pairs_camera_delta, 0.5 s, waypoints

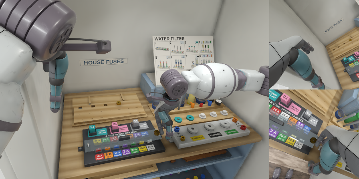R 131 197 783, 12 99 5, -15 -3 99, 38, tips 22 17 145, 22 98 147, 9 54 93. L -205 -15 458, -26 71 65, 32 70 -64, 119, tips 22 14 152, 30 -130 154, 6 -130 154. Base. Camera 650, 7 -85 -52

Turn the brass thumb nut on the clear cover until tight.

R: position x=+2 y=-8 z=+7 rotation rx=-0.2 ry=+0.1 rz=+0.1 grip=-8 thumb thumb_x=+2 thumb_y=+7 thumb_z=-11 index index_x=+2 index_y=-6 index_z=-11 middle middle_x=+0 middle_y=+0 middle_z=-1 | L: position x=-2 y=+0 z=+0 rotation rx=+0.0 ry=+0.0 rz=-0.1 | base forward=+0 left=+0 turn_left=+0.0
